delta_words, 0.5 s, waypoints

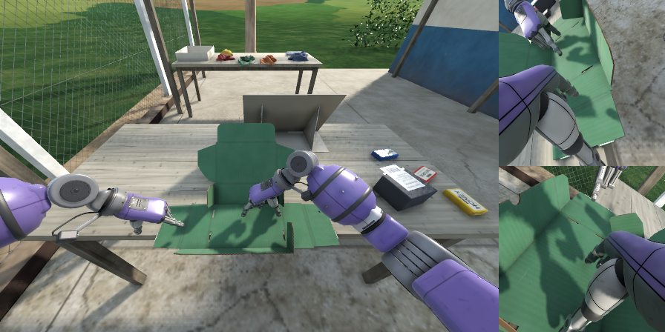R 38 486 291, 0 100 -9, -100 0 0, 70, tips 14 -11 123, 15 104 124, 6 44 74, -10 40 66. L -259 462 231, -6 100 8, -98 -4 -20, 72, tips 15 12 123, 15 -106 124, 6 -44 75, -10 -41 66. Base. Head 0 43. Camera 1290, 0 68 73, 100 0 0

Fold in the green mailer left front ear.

R down 14 near 16 tipaway 5 open 2t501499500i500501500m500500501r500500500 L right 12 down 14 near 94 tipaway 9 tipleft 3 close 1t500500500i500499500m500500500r500500500
